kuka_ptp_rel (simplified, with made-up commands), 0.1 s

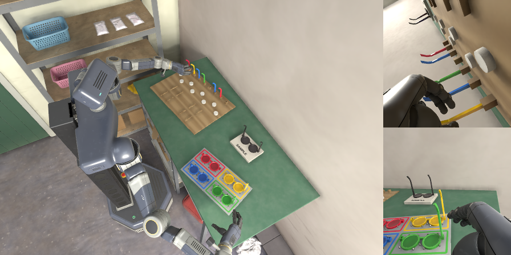R joints 79 70 -53 26 116 -102 -49, 411 -557 118, 8 75 -66, 96 12 24, 96, tips 15 -12 123, 21 106 124, 4 106 125, -13 107 122, -28 104 102. L joints 76 73 -103 60 -2 40 -10, 630 459 95, 96 17 -23, -17 98 0, 19, tips 15 -30 124, 24 -64 126, 6 -64 125, -10 -40 66, -21 -39 60. Torso joints 577. Base. Camera 176 -744 1274, 20 52 -83, 93 -36 0

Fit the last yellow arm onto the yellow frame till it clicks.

L: PTP_REL {A1 -0.56, A2 0.08, A3 0.15, A4 -0.59, A5 0.06, A6 0.09, A7 0.14}
L: GRIP(18.7)
